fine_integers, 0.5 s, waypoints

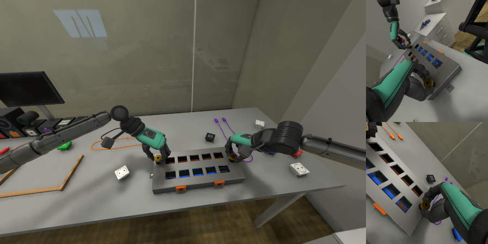R 478 -157 874, 0 0 -100, 89 45 0, 21, tips 14 29 124, 24 64 126, 6 66 125, -10 41 57, -21 41 52. L 445 143 873, 1 -1 -100, 6 100 -1, 19, tips 18 -30 124, 24 -63 125, 6 -64 125, -10 -40 59, -21 -40 53. Base. Head 5 29. Camera 159 9 1281, 79 8 -61, 9 -100 -1
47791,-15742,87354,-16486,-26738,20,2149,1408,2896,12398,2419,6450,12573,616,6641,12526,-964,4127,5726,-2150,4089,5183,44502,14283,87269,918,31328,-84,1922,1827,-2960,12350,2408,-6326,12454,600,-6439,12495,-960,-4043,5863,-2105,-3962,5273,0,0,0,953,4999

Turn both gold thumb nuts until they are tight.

47902,-15679,87322,-27566,-15047,81,649,1457,3092,12395,2425,6329,12555,628,6431,12523,-969,4154,5666,-2117,4103,5183,44694,14267,87252,16302,26779,-64,637,1675,-3171,12279,2388,-6288,12479,608,-6274,12439,-965,-4128,5721,-2065,-3968,5246,3,10,-9,953,4999
